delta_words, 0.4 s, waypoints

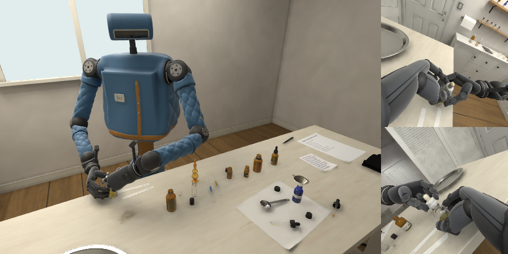R -345 589 715, 91 30 -28, -30 -1 -96, 31, tips 17 22 124, 26 69 125, 6 70 124, -14 67 121. L -333 540 705, -56 56 61, 63 -18 75, 6, tips 16 -31 124, 25 -62 125, 6 -45 64, -14 -43 56. Camera 1537, 0 40 91, 100 1 0

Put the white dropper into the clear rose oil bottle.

R left 1 down 2 tipaway 0 close 15t503530491i499484495m500490497r500495499 L down 2 open 3t500502500i500498500m500500500r500500500
